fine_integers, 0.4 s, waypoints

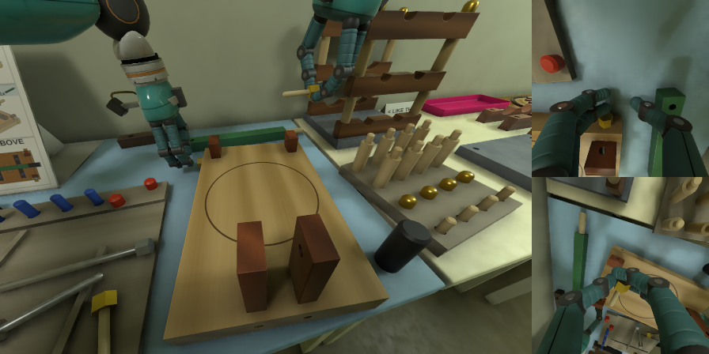R 519 -83 167, 12 13 -98, -82 -55 -17, 2, tips 0 -12 145, 12 -4 142, -12 16 146. L 523 178 30, 2 -9 -100, 99 15 0, 26, tips 0 22 145, 12 -21 146, -12 -21 146. Base. Head 0 40. Camera 193 0 244, 77 0 -64, 0 -100 0
51876,-8348,16655,-26245,13866,-677,166,0,-1234,14472,1152,-350,14234,-1152,1634,14630,52319,17756,2952,20034,23253,-864,2643,0,2232,14518,1152,-2144,14620,-1152,-2098,14641,0,0,0,11,6974

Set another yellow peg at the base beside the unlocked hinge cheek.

54825,-13425,7230,-25943,13964,-626,0,0,-49,13997,1152,-522,14127,-1152,-91,13972,52311,17779,2937,20025,23249,-867,2690,0,2195,14516,1151,-2154,14598,-1151,-2107,14636,4,-11,-2,21,6968
